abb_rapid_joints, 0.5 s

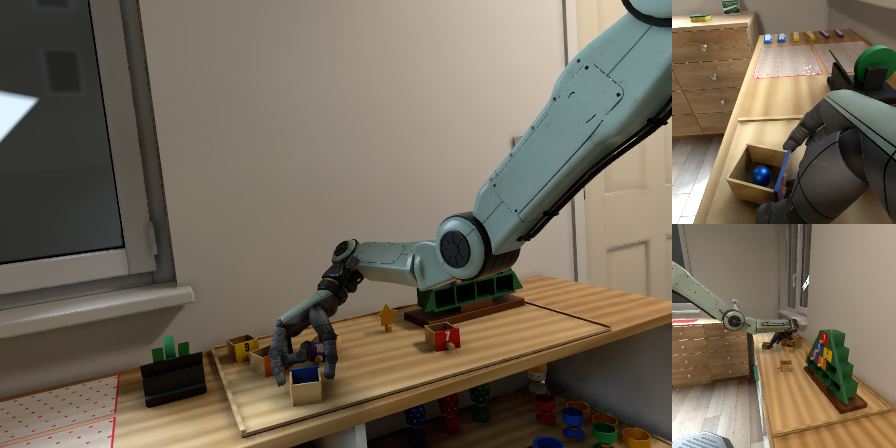R joints 48 40 47 50 -96 -47, 583 -286 40, -15 60 -79, 97 23 0, 45, tips 19 13 148, 19 100 150, 8 52 90, -13 48 80. Torso joints 618. Base. Camera 372 508 391, 16 -98 -10, -98 -15 -10
MoveAbsJ [48.0,40.1,46.6,50.2,-96.4,-46.9], vmax, fine, tool0;
g_MoveTo 44.5;
Set_thumb [19.0,12.5,148.5];
Set_index [19.4,100.2,150.1];
Set_middle [8.2,52.1,89.8];
Set_ring [-13.4,48.2,79.9];
Set_torso [617.9];
Set_base [0.0,0.0,0.0];

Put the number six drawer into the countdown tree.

MoveAbsJ [48.0,40.2,45.5,50.0,-95.5,-47.8], vmax, fine, tool0;
g_MoveTo 40.2;
Set_thumb [19.1,18.5,148.5];
Set_index [19.4,97.2,150.0];
Set_ring [-13.3,48.2,80.0];
